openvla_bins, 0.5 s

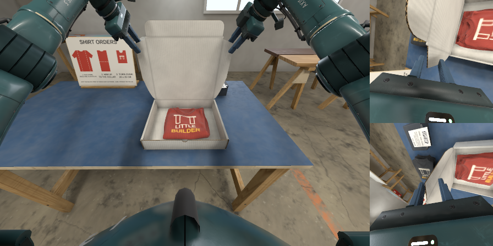R 191 -318 506, -35 29 89, 1 95 -30, 35. L -195 -320 509, 34 30 89, 0 95 -32, 37. Base. Head 0 42. Camera 424, 0 -74 -67

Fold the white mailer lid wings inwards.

128 145 111 121 128 131 46 127 146 111 121 127 125 42 128 128 128 128 128
